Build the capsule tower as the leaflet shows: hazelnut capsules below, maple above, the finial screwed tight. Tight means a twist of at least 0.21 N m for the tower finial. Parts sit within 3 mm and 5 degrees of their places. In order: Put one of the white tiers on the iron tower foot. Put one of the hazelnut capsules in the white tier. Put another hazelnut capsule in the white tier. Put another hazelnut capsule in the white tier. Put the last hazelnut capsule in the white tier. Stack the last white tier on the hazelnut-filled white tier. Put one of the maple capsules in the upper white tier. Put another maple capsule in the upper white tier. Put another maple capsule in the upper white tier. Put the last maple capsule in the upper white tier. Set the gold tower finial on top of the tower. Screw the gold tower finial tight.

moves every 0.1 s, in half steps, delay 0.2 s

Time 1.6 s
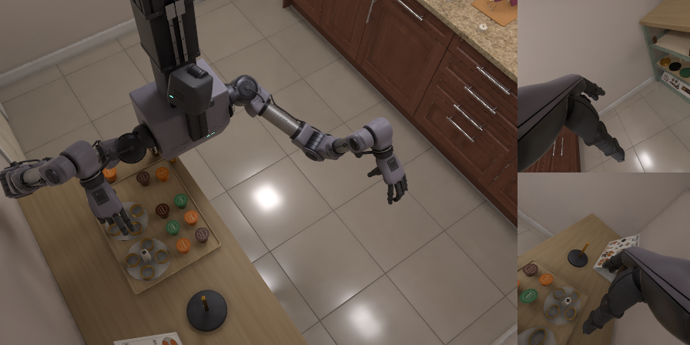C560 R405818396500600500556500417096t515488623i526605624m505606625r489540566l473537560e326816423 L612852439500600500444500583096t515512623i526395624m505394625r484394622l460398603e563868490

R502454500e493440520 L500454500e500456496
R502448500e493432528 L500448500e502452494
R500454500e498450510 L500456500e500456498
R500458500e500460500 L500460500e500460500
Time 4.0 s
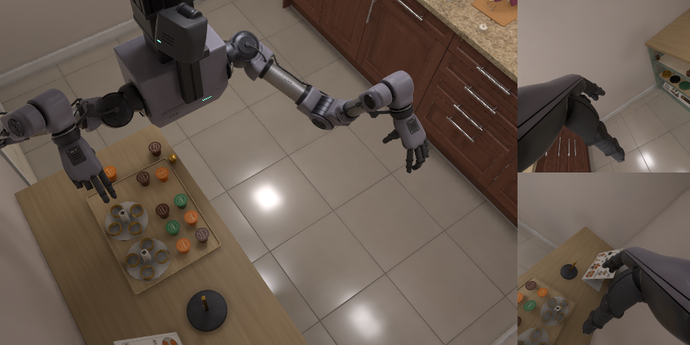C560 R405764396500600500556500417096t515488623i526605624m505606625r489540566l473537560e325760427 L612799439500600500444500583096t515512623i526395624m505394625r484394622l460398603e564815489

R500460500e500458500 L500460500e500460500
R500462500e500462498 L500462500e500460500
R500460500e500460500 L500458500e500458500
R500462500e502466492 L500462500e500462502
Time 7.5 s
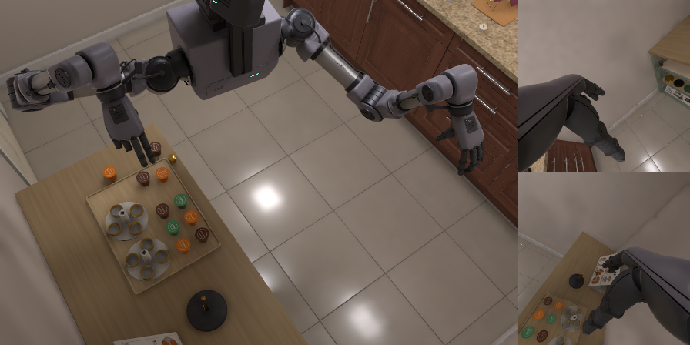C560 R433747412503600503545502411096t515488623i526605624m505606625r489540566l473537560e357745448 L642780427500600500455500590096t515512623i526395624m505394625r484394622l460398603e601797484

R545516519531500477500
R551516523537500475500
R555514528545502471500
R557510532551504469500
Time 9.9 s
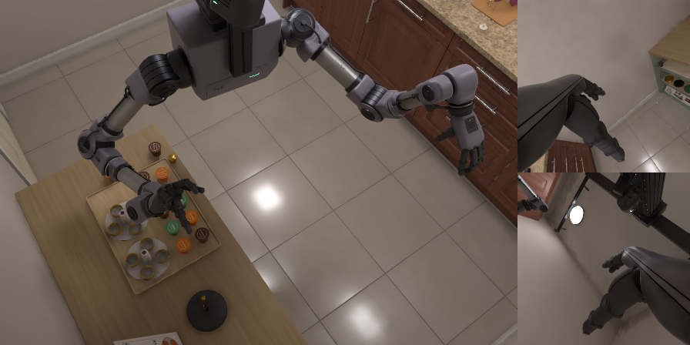C560 R464780378568478430517412545096t515488623i526605624m505606625r489540566l473537560e378822463 L642780427500600500455500590096t515512623i526395624m505394625r484394622l460398603e601797484

R514620514596466495500
R516590504578470510500e476476495
R510580498572476514500e478478485
R500578496570488516500e481478481
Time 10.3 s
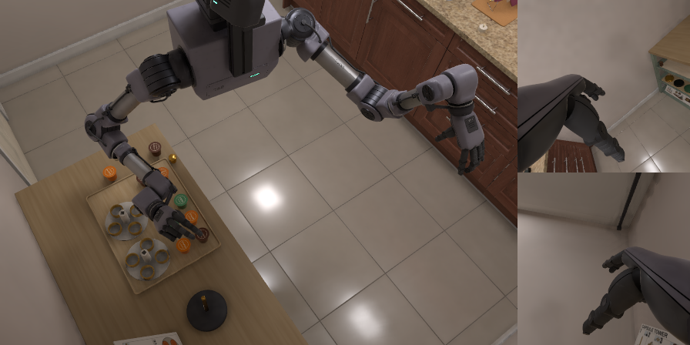C560 R463817381585521452497411455096t515488623i526605624m505606625r489540566l473537560e377823479 L642780427500600500455500590096t515512623i526395624m505394625r484394622l460398603e601797484

R494570492565500522500
R492554488551512529500
R487534482535524531500
R477522477527532529500
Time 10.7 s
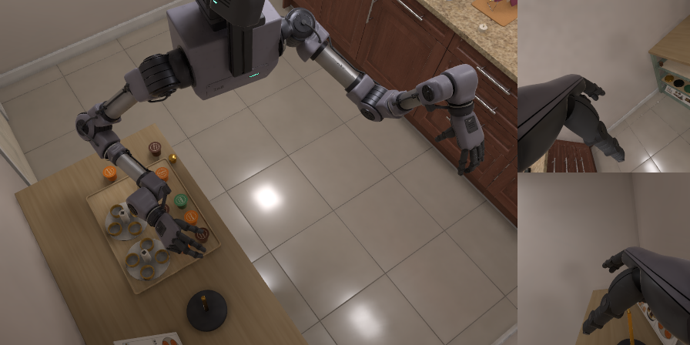C560 R464835381585549481512447416096t515488623i526605624m505606625r489540566l473537560e372819476 L642780427500600500455500590096t515512623i526395624m505394625r484394622l460398603e601797484

R465518477525540525500
R454520483526548517500
R444528492528554509500
R440532502528556505500
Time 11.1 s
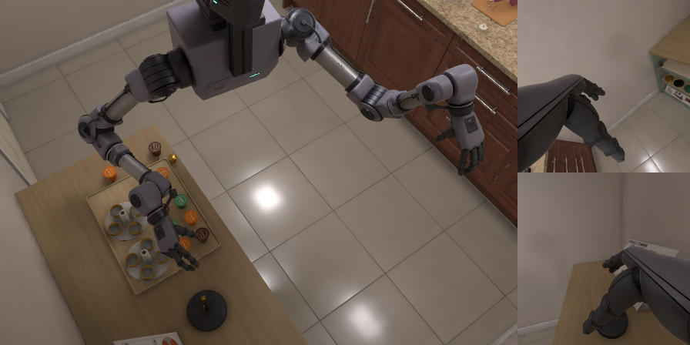C560 R458841377568570478500470405096t515488623i526605624m505606625r489540566l473537560e375821475 L642780427500600500455500590096t515512623i526395624m505394625r484394622l460398603e601797484

R438530508524558503500
R438524514520558501500
R437518518516556500500
R439514520514554500500
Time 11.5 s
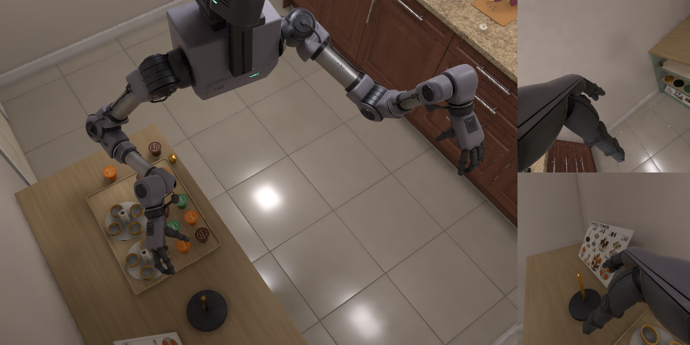C560 R444848376554578467461488409096t515488623i526605624m505606625r489540566l473537560e379825480 L642780427500600500455500590096t515512623i526395624m505394625r484394622l460398603e601797484

R443510522510552498500
R445506526508548498500
R447504529506546500500
R455502529504542500500
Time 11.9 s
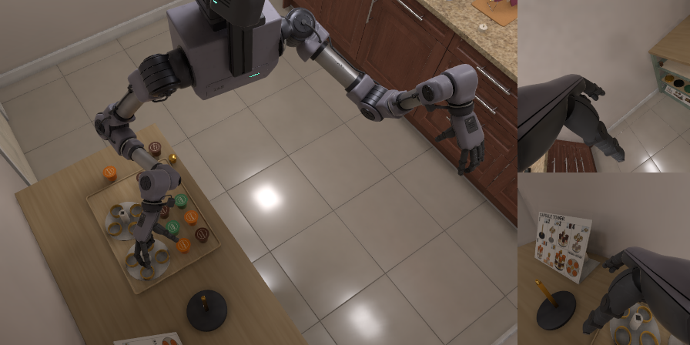C560 R431851380539581456427497432096t515488623i526605624m505606625r489540566l473537560e384829485 L642780427500600500455500590096t515512623i526395624m505394625r484394622l460398603e601797484

R461502527502538500500
R465500527502534500500
R471500523502528500500
R477498519500524500500
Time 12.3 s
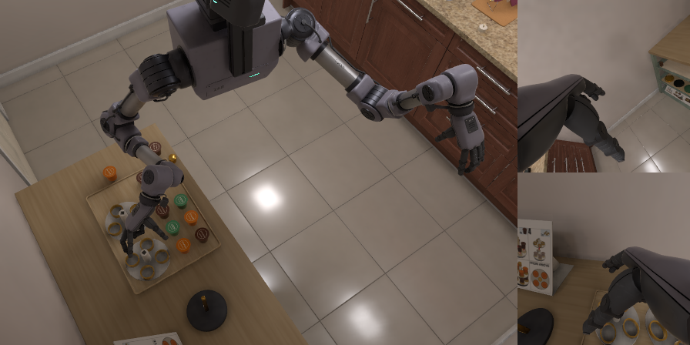C560 R420851386523582448409500459096t515488623i526605624m505606625r489540566l473537560e387831489 L642780427500600500455500590096t515512623i526395624m505394625r484394622l460398603e601797484

R482498515500520500500
R488500512500514500500
R492500508500508500500
hold
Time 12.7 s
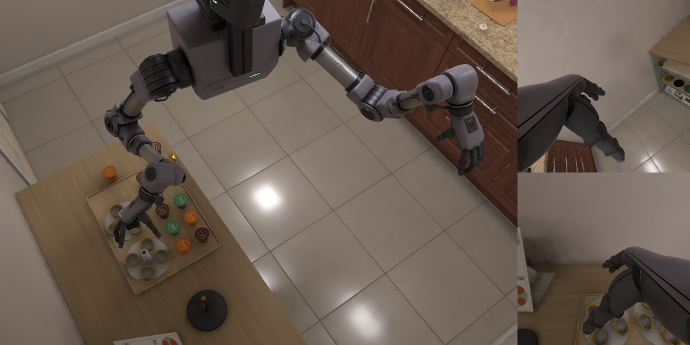C560 R414850391513582444403500476096t515488623i526605624m505606625r489540566l473537560e390832490 L642780427500600500455500590096t515512623i526395624m505394625r484394622l460398603e601797484

hold
R500504500 L498504498
R500528500500504500500t500503501i500497501m500496500 L484528490500500502500
R500558500500510500500t500507501i499493501m500493500 L467554481498502506500
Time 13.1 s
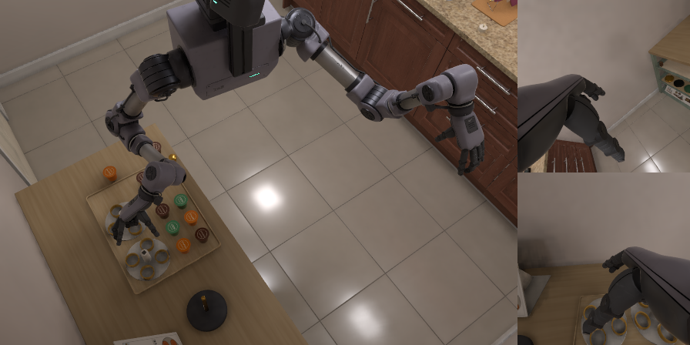C560 R413850392511582444402500480096t515488623i526605624m505606625r489540566l473537560e390832491 L642780427500600500455500590096t515512623i526395624m505394625r484394622l460398603e601797484

R500582500500512500500t500510501i499490501m500490500 L453574477498502508500
R500596500500514500500t500511500i499490500m500489500 L443586476498502510500
R498586500500512500500t500510500i499490500m500489500 L437590480496502512500
R500566500500508500500t500510500i499490500m500489500 L436586484496502512500
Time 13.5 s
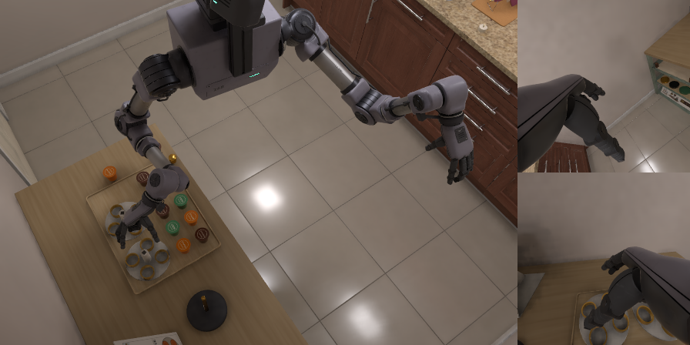C560 R413861392508582443401500486089t515495624i525598626m505600625r489540566l473537560e398836495 L636791424497600499456499590096t515512623i526395624m505394625r484394622l460398603e596805486

R500536500500506500500t500511500i499489500m500489500 L432588490496500514500
R500510500t500512500i499490500m500489500 L430584496496500516500
Rt500503500i500500499m500499500 L426584502496500516500
R498500500t500513499i500495499m500494499r500500498l500500498 L424580506496498518500
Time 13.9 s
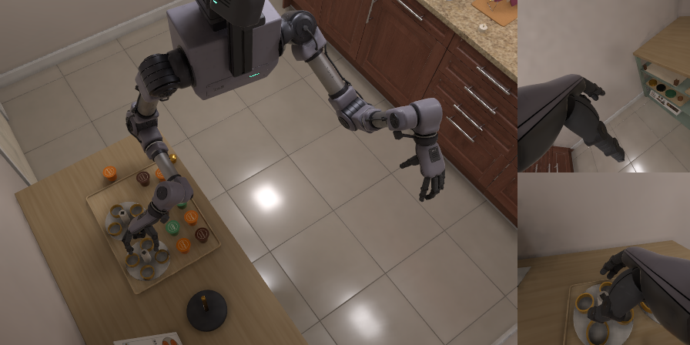C560 R412876392504582443400499493063t515507624i524585626m505586625r489540566l473537560e406839496 L621810420488599496457498590096t515512623i526395624m505394625r484394622l460398603e586819491

Rt499500500i500497500m500498500r500500499l500501500 L420578512495498520500
Rt500503500i500495500m500495500r500500501 L420572516495496520500
Rt500507499i500495500m500496499r500500501l500500501 L417568522493494522500
Rt502520496i499491499m500491498r500500497l500500497 L415566528493494522500
